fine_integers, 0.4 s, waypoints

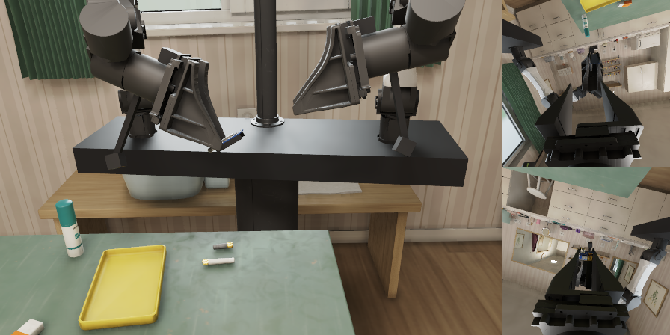R 460 -8 198, 7 92 -38, -98 0 -18, 24. L 425 109 242, 8 -97 -22, 99 5 11, 52. Camera 1003 136 410, -90 -16 -41, -16 99 -4
45989,-820,19780,-15465,13682,8335,2440,42550,10948,24168,13701,13202,-9640,5200

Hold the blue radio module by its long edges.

45175,1100,20943,-15680,13250,8553,2258,42482,10883,24345,13722,13028,-9688,5200
